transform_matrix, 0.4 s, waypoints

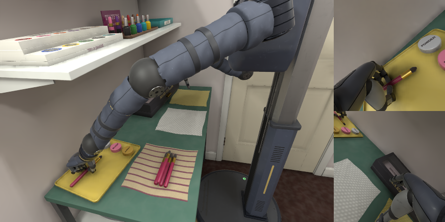R 384 -192 613, 0 0 -100, 99 16 0, 96, tips 15 -12 123, 21 106 124, 4 106 125, -13 107 122, -28 104 102. L 657 370 462, 4 0 -100, -99 13 -4, 1, tips 18 -34 105, 19 -57 107, 6 -44 66, -9 -41 59, -21 -40 53. Base. Camera 184 770 1021, 24 -83 -50, -97 -25 -6
right matrix: -0.165 0.986 0.003 0.384 0.986 0.165 0.000 -0.192 -0.001 0.003 -1.000 0.613; gripper: 0.096; thumb: 0.015 -0.012 0.123; index: 0.021 0.106 0.124; middle: 0.004 0.106 0.125; ring: -0.013 0.107 0.122; little: -0.028 0.104 0.102
left matrix: -0.131 -0.991 0.037 0.657 -0.991 0.131 -0.003 0.370 -0.002 -0.037 -0.999 0.462; gripper: 0.001; thumb: 0.018 -0.034 0.105; index: 0.019 -0.057 0.107; middle: 0.006 -0.044 0.066; ring: -0.009 -0.041 0.059; little: -0.021 -0.040 0.053
base: 0.000 0.000 0.000

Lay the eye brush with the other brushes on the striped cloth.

right matrix: -0.165 0.986 0.003 0.384 0.986 0.165 0.000 -0.193 -0.001 0.002 -1.000 0.613
left matrix: -0.131 -0.991 0.036 0.657 -0.991 0.131 -0.003 0.370 -0.002 -0.036 -0.999 0.475; gripper: 0.000; thumb: 0.018 -0.037 0.105; index: 0.019 -0.053 0.106; middle: 0.006 -0.045 0.065; ring: -0.010 -0.041 0.059; little: -0.021 -0.041 0.053
base: 0.000 0.000 -0.001
